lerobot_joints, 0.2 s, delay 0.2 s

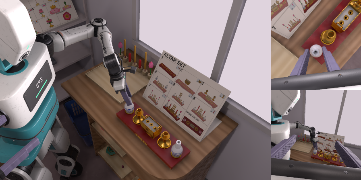R joints 2 48 72 132 -34 89 -8, 222 -259 481, 37 93 -7, 93 -38 -4, 128. L joints 80 56 -83 123 68 -88 78, 449 229 130, 29 4 -96, 19 -98 1, 43. Torso joints 396. Camera 629 -614 1089, -12 68 -72, 98 18 0
{"right_j1.pos": 1.9, "right_j2.pos": 47.6, "right_j3.pos": 72.3, "right_j4.pos": 132.0, "right_j5.pos": -34.2, "right_j6.pos": 88.9, "right_j7.pos": -7.6, "right_grip.pos": 100, "left_j1.pos": 79.8, "left_j2.pos": 55.6, "left_j3.pos": -82.9, "left_j4.pos": 123.0, "left_j5.pos": 68.0, "left_j6.pos": -87.7, "left_j7.pos": 77.8, "left_grip.pos": 33, "t1.pos": 395.9}

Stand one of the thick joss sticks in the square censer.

{"right_j1.pos": 2.0, "right_j2.pos": 48.2, "right_j3.pos": 72.2, "right_j4.pos": 131.8, "right_j5.pos": -34.1, "right_j6.pos": 88.5, "right_j7.pos": -7.3, "right_grip.pos": 100, "left_j1.pos": 87.5, "left_j2.pos": 62.5, "left_j3.pos": -79.6, "left_j4.pos": 123.0, "left_j5.pos": 77.0, "left_j6.pos": -91.7, "left_j7.pos": 72.5, "left_grip.pos": 25, "t1.pos": 393.2}
